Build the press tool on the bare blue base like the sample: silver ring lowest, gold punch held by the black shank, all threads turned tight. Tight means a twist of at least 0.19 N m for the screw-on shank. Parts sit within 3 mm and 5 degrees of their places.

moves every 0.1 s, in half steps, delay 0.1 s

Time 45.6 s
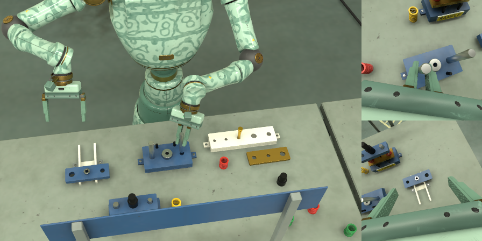C554 R405813477500582442400501500110e354784558 L505852476481583447407502536015e569819551

hold
hold
L500500500
L500506500
L500516500
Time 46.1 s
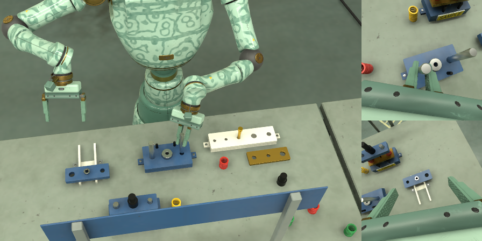C554 R405813477500582442400501501110e354784559 L505853476481583447407502537015e569819551

L502522501499500502500
L500522503
L502524501
L500528500
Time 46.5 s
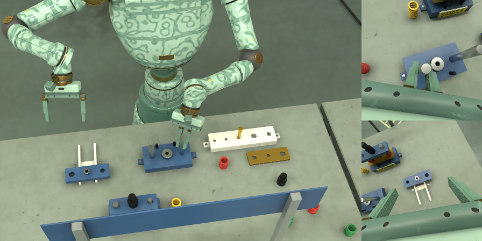C554 R405813477500582442400501500110e354784559 L505859476481582447407502537015e569820553

L500520500
L500508500
hold
hold
L500502500500500500513
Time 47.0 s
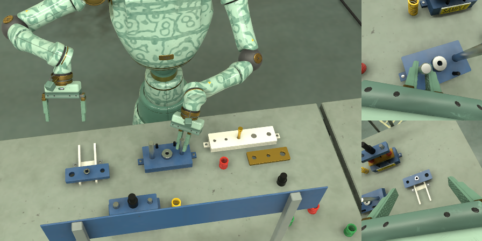C554 R405813477500582442400501500110e354784559 L505861476481582446407502537015e568821553

hold
hold
hold
L499496502
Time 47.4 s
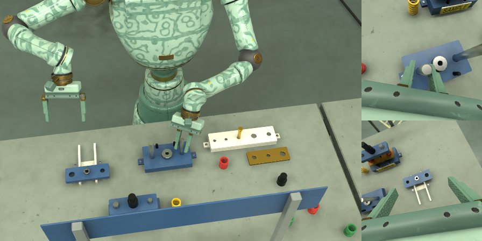C554 R405813477500582442400501500110e354784559 L505861476481582447407502537028e568821553

L499478502
L500458500
L503450500
L502448501
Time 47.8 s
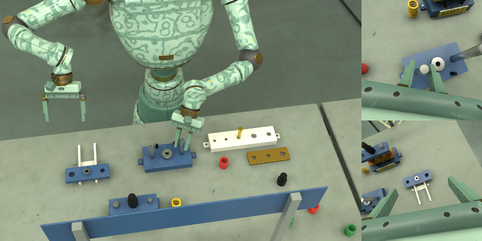C554 R405813477500582442400501500110e354784559 L505854476481582446407502537028e569819551

L500444500e498488487
L500446500
L499450502
L500456500
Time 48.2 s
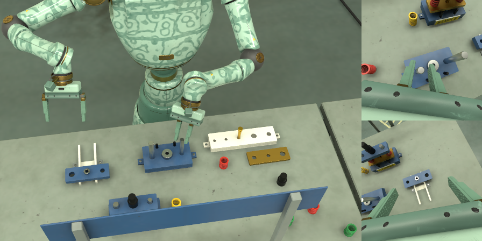C554 R405813477500582442400501500110e354784559 L505844476481582446407502536028e569816548

L500474500
L500490500
hold
hold
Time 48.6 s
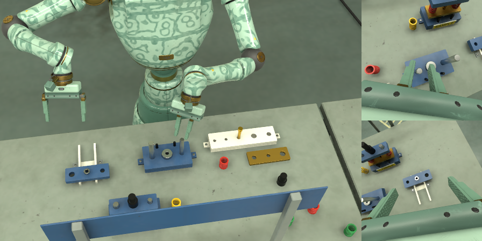C554 R405813477500582442400501500110e354784559 L505839475481582446407502536028e569814547

B500501499
B503507491
B509519477
B515533461
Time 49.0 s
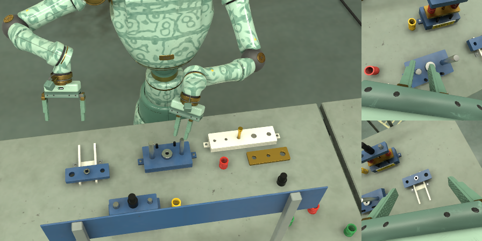C554 R404813479498582442400501505110e357784561 L504839473479582447409502541028e571814543

B521544448
L508500499 B524550441
B526552437
B525550439
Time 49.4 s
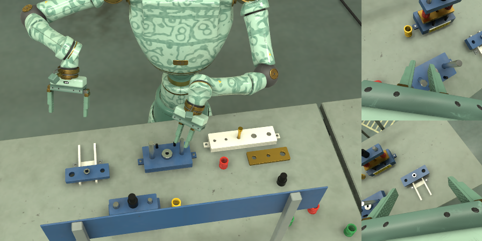C554 R407812486489582443402501521110e373784576 L504839464470582451416502554028e581814521

B522545445
B517536456
B511524471
B505511487
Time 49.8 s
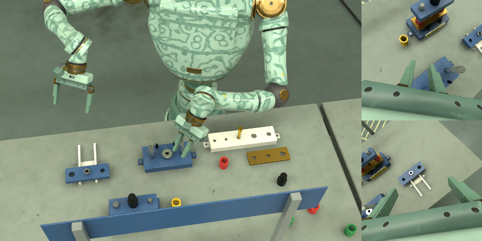C554 R408812491481582446406500534110e387784585 L502839456464582456424501565028e586814503

hold
hold
hold
hold
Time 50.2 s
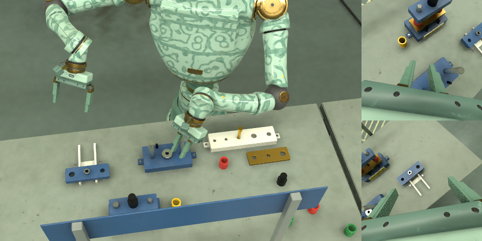C554 R407813492481582445406501534110e387784585 L501839457464582456425502566028e586814502

L524506503510486504500
L546512511522470509500
L563518516529456512500
L573522517532448512509
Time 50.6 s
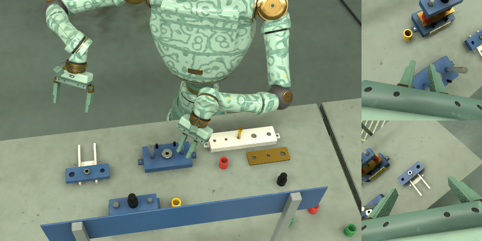C554 R407813491481582446406501534110e387784585 L510842459467586460413489549028e591816505

L579522516532446512500
L579522516532444512508
L579522516532442509500e544510526
L579522516530442508508
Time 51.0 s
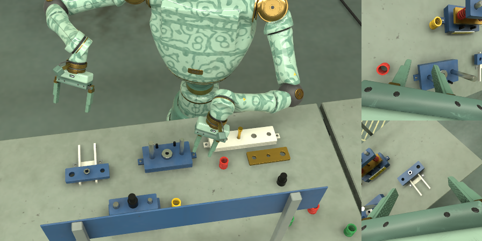C554 R408813491481582446406501534110e387784585 L527846463474591468404474505046e602819510

L578522518529442507500
L579522516529442504508
L579522516527440503500
L578522518524440503504
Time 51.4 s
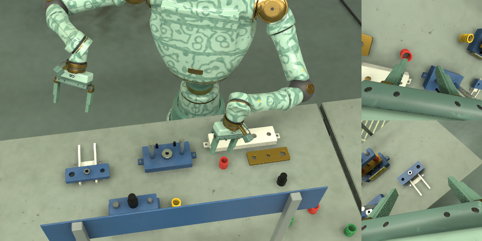C554 R408813491481582446406501534110e387784585 L543851466481595476414473458062e613818515

L579522519523440501500e548492527
L579520516523440501500e545490524
L579520516523438499500e545484521
L579522516521438497500e545480521
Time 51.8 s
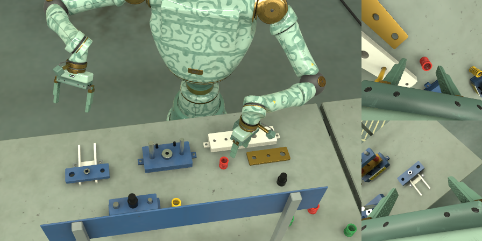C554 R408813491481582446406501534110e387784585 L563856471490599486448483416066e623816521

L578522518520438496500e544478523
L579520519518438495500e542476521
L578520518517438493500e540476522
L575520518514440493500
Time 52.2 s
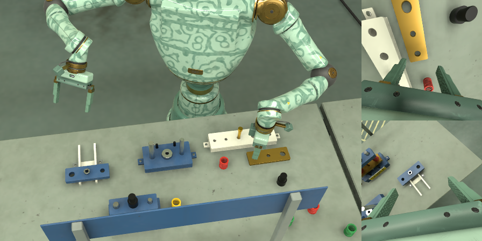C554 R408813492481582446406501534110e387784585 L578860475497600494486494401066e633811526

L565516514512448492500
L549512511509460492500
L527508505504478495500
L509502502
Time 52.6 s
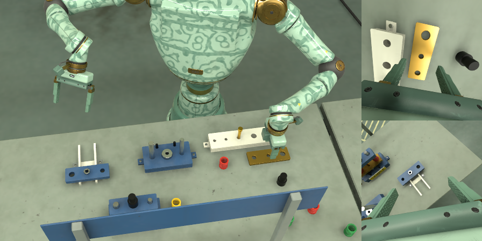C554 R408813491481582446406501534110e387784585 L589862477502600500516499401066e638807529

L502498501500500500500
hold
L500502500
L497518500
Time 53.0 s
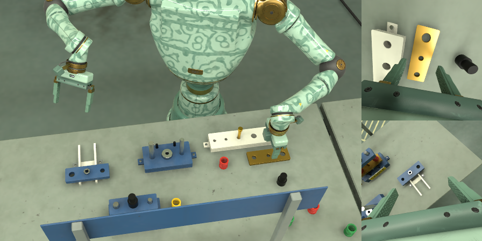C554 R408813491481582446406501534110e387784585 L589862477502600500516499401066e638806529

L497536500
L499548502
L499550502
L497542500
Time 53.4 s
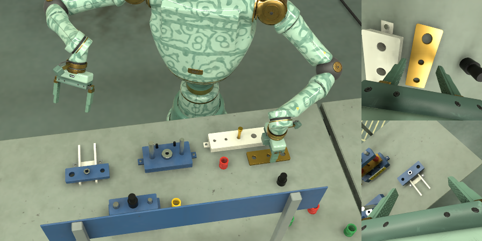C554 R408813491481582446406501534110e387784585 L588872477502600500516500401066e635811531

L499532502
L499518502
hold
hold
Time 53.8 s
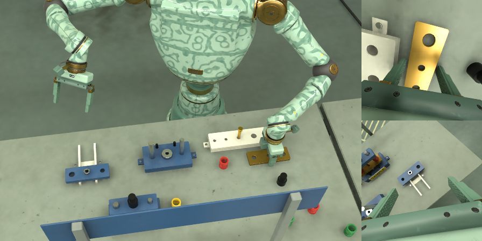C554 R408813491481582446406501534110e387784585 L588876477502600500516499401066e634813531

L502498501500500500460
L502500501500500500460
L500500500500500500460
L500500500498500499490
L500500500498500499490
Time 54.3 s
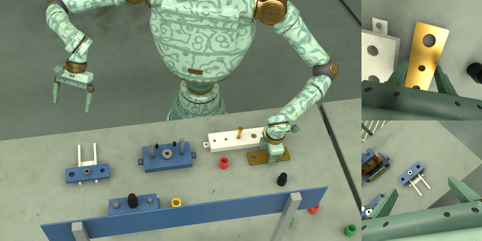C554 R408813492481582446406501534110e387784585 L588876478502600499516499401056e634813531

L500500500500500500490
hold
hold
L500476500498510499500
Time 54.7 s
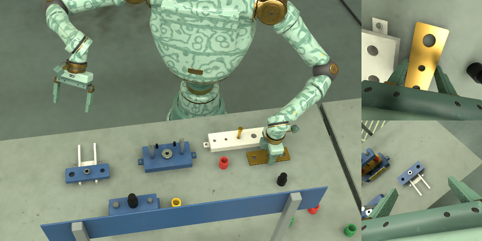C554 R408813492481582446406501534110e387784585 L588876478502600500516499401056e634813531

L500452500498524499500e509484492
L497430497500540500500
L491418498500554500500
L487414497500564500500
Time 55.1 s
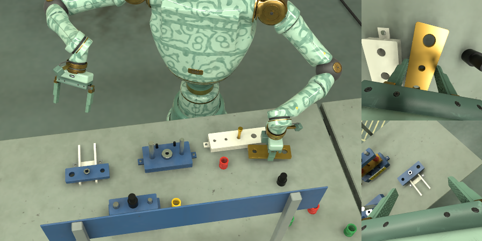C554 R408813491481582446406501534110e387784585 L587864477503600500488500401056e637808528

L483416495500566500500
L476422494500564500500
L467426492499564502500e484488464
L455432490499564502500
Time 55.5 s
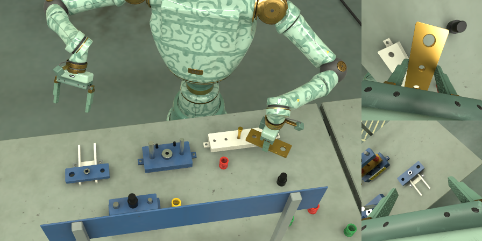C554 R408813491481582446406501534110e387784585 L582848476502600500443501418056e636803522

L445442489500566500500
L437454487500566500500
L430466486500564500500
L427478486499562502500
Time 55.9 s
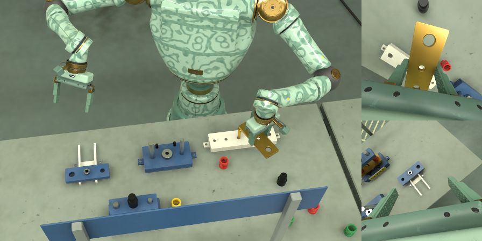C554 R408813491481582446406500534110e387784585 L569839473503600500411502455056e626802510

L424486486500562503500
L424494486502564501500e434508463
L424500486500564500500e437500466
L426504488499564502500e437502471
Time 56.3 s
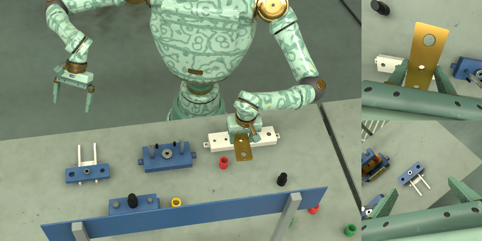C554 R408813491481582446406500534110e387784585 L553839469502600501400502501056e612804502

L426504488499564502500e435502474
L427506486499562502500e431508482
L425508485499562502500e426512488
L424508486500564500500e427504486
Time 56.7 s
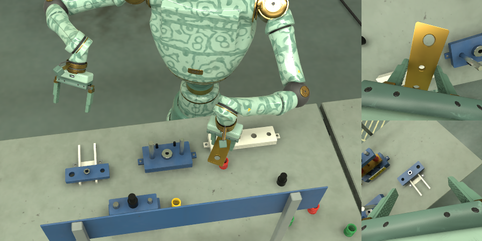C554 R408813491481582446406500534110e387784585 L537841466502600500412502548056e596806498

L426506488500564500500e427502489
L427504486499564502500e422506498
L425500485499562502500e419508504
L426496488499562502500e418500505
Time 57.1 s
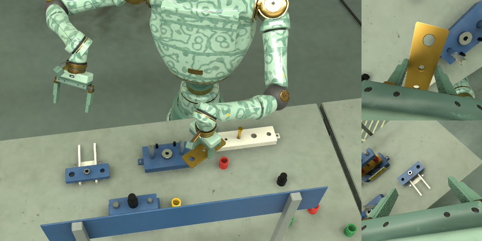C554 R408813491481582446406501534110e387784585 L518844462503600500450501587056e579807497

L428492488499560502500
L438486488499552502500
L454486492500540500500
L476488494500522500500
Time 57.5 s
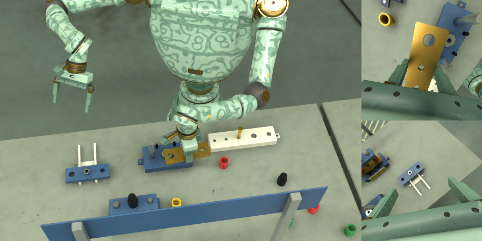C554 R407813491481582446406501534110e387784585 L506842459503600500484501599056e564805497

hold
hold
hold
hold
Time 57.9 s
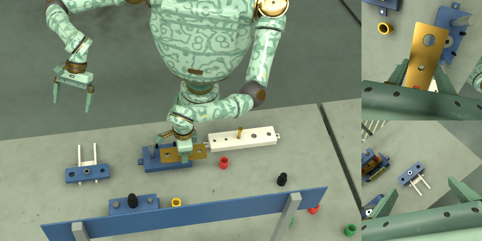C554 R408813491481582446406501534110e387784585 L506842459503600500485501599056e563804497

hold
L478496526
L455496551
L438494571
L435498574
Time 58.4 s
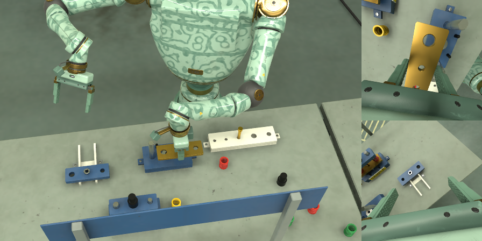C554 R408813491481582446406501534110e387784585 L500842466503600499484501599056e558805499

L454508553500500503500
L478518526
L493522508
L500518503
